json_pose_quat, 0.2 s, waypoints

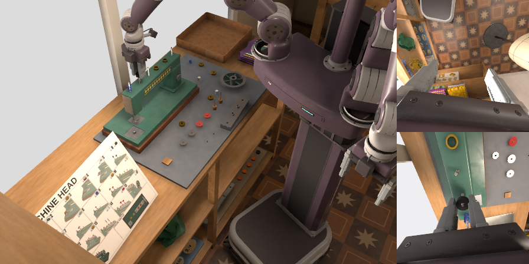R 402 -521 267, 0 0 -100, -34 94 0, 25. L 294 359 432, 0 0 -100, 0 100 0, 94. Base. Camera 946 574 1230, -41 -54 -73, -79 61 -1
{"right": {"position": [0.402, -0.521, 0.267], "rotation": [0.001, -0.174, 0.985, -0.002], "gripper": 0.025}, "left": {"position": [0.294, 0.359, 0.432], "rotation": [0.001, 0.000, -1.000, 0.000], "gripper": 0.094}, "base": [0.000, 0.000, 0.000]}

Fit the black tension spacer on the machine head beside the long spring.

{"right": {"position": [0.402, -0.521, 0.262], "rotation": [0.002, -0.174, 0.985, -0.003], "gripper": 0.000}}
